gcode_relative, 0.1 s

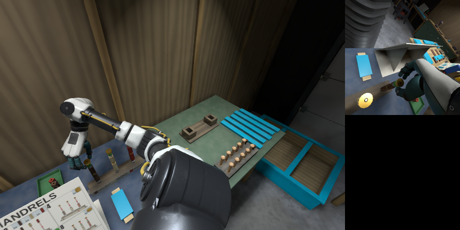R 427 -374 1007, 0 0 -100, 0 100 0, 29, tips 15 25 124, 24 68 125, 6 69 125, -10 40 66, -22 39 59. Base. Head -79 40. Camera 10 -88 1559, 15 -75 -64, -98 -20 0

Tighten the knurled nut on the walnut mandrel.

G91 G1 X-0.3 Y-0.2 Z0.1 A0.0 B0.0 C0.0 S28.3
